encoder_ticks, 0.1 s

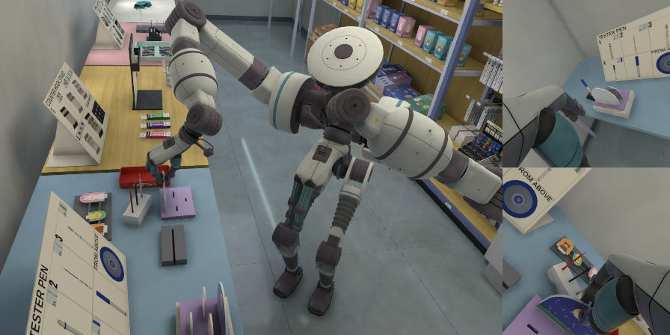R joints 5 133 29 124 79 -83 100, 649 -373 122, -15 -21 -97, 72 -69 4, 0, tips 21 48 153, 29 69 154, 6 68 154. L joints 138 45 -70 112 74 -98 62, 724 134 290, 0 0 -100, -100 0 0, 119, tips 22 14 152, 30 -130 154, 6 -130 154. Torso joints 278. Base. Camera 1471 360 887, -75 -38 -55, -50 86 8
2109,3561,2379,3459,2942,1103,3189,0,21,48,153,29,69,154,6,68,154,3616,2562,1253,3317,2891,936,2755,119,22,14,152,30,-130,154,6,-130,154,278,0,0,2048

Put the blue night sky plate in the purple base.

2109,3561,2379,3459,2941,1103,3189,0,21,49,152,29,68,154,6,68,154,3616,2562,1253,3317,2891,936,2755,119,22,14,152,30,-130,154,6,-130,154,278,0,0,2048
